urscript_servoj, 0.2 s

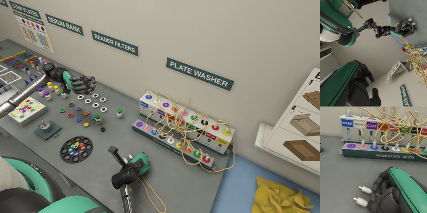R joints -2 29 -41 118 -10 -58 85, 387 -43 -4, 16 46 -87, 94 -34 -1, 0, tips 18 37 106, 19 52 108, 6 44 71, -10 40 63, -21 39 56. L joints 16 40 -2 90 134 -84 -170, 475 202 274, 64 -76 9, 76 65 -1, 6, tips 18 -32 107, 18 -62 108, 6 -43 74, -9 -40 66, -21 -39 60. Torso joints 353. Base. Camera 77 -306 754, 63 32 -70, 51 -86 7
servoj([-0.0313, 0.5070, -0.7204, 2.0576, -0.1670, -1.0178, 1.4783]) # right
rq_move(255) # right
set_thumb([0.018, 0.037, 0.106]) # right
set_index([0.019, 0.052, 0.108]) # right
set_middle([0.006, 0.044, 0.071]) # right
set_ring([-0.010, 0.040, 0.063]) # right
set_little([-0.021, 0.039, 0.056]) # right
servoj([0.2846, 0.7055, -0.0390, 1.5719, 2.3417, -1.4706, -2.9722]) # left
rq_move(239) # left
set_thumb([0.018, -0.032, 0.107]) # left
set_index([0.018, -0.062, 0.108]) # left
set_middle([0.006, -0.043, 0.074]) # left
set_ring([-0.009, -0.040, 0.066]) # left
set_little([-0.021, -0.039, 0.060]) # left
set_torso([0.353])
set_base([0.000, 0.000, 0.0000])

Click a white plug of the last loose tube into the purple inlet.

servoj([-0.0286, 0.5070, -0.7198, 2.0685, -0.1642, -1.0331, 1.4724]) # right
set_thumb([0.018, 0.042, 0.104]) # right
set_index([0.020, 0.047, 0.105]) # right
set_middle([0.006, 0.044, 0.069]) # right
set_ring([-0.010, 0.041, 0.060]) # right
set_little([-0.021, 0.040, 0.054]) # right
set_middle([0.006, -0.043, 0.075]) # left
set_ring([-0.010, -0.040, 0.065]) # left
